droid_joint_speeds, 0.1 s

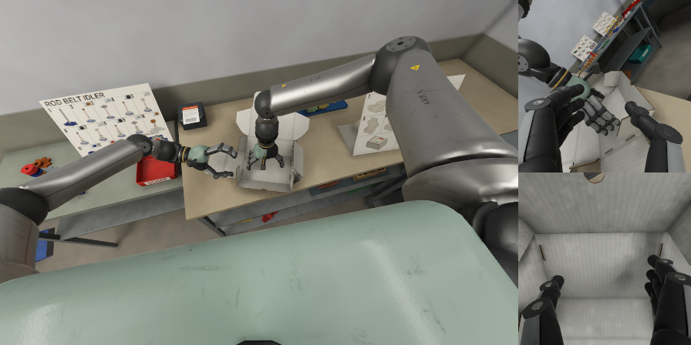R joints 90 23 -117 98 -64 -4 89, 490 -109 51, 0 -1 -100, 25 97 -1, 124, tips 0 -72 145, 23 70 147, 0 70 146, -23 70 147. L joints 56 45 -82 87 -39 50 70, 458 31 148, -28 -94 -21, -58 34 -74, 60, tips 0 40 145, 23 -38 147, 0 -38 147, -23 -38 147. Torso joints 837. Base. Head -11 62. Camera 119 -11 694, 46 -9 -88, -18 -98 0

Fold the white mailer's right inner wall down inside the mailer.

[-0.21, 0.09, -0.08, -0.13, 0.18, -0.14, -0.10, 0.02, 0.000, 0.000, 0.000, 0.000, 0.000, 0.000, 0.000, 0.000, 0.000, 0.000, 0.000, 0.000, -0.06, -0.01, -0.11, 0.22, 0.09, -0.38, -0.25, 0.52, 0.000, 0.000, 0.000, 0.000, 0.000, 0.000, 0.000, 0.000, 0.000, 0.000, 0.000, 0.000, 0.000, 0.000, 0.000, 0.00, 0.00, 0.00]
